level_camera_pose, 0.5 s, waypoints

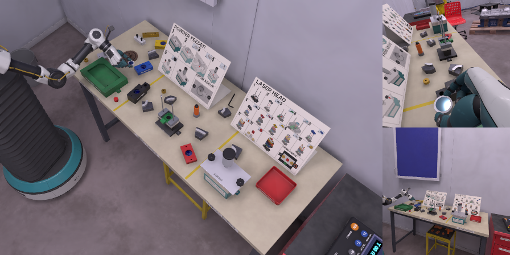R -340 1363 1324, 68 72 18, 25 0 -97, 18, tips 15 25 124, 15 71 125, 6 44 66, -10 41 59, -22 41 54. Base. Camera 1503, 0 84 55, 100 0 0
R415841581568572518525500403018t500500500i500500500m500500500r500500500l500500500 B500500500

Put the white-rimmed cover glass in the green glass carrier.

R415841582568572517525500403003t500506499i501494499r501500501l501499501 B471488477
